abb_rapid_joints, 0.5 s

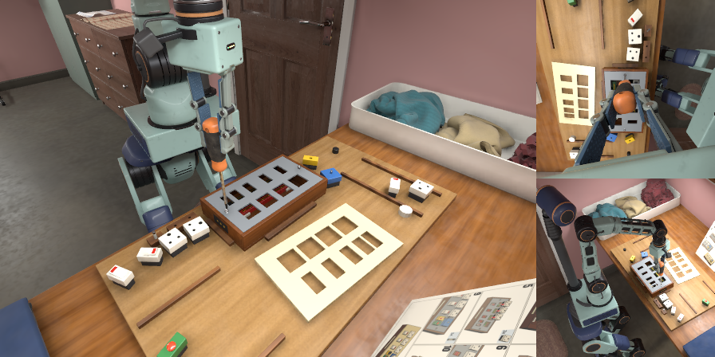R joints 0 -2 -7 117 0 65 60, 382 -40 1022, 0 0 -100, -92 -40 0, 30. Torso joints 282. Base. Camera 802 -225 1278, -65 45 -61, 58 82 -1
MoveAbsJ [-0.3,-2.1,-6.7,116.8,-0.3,65.1,60.3], vmax, fine, tool0;
g_MoveTo 30.5;
Set_torso [282.0];
Set_base [0.0,0.0,0.0];

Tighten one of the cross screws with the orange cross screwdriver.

MoveAbsJ [-1.2,-1.9,-7.9,116.5,-0.3,65.3,-4.8], vmax, fine, tool0;
g_MoveTo 21.2;
Set_base [-0.1,-0.2,0.0];
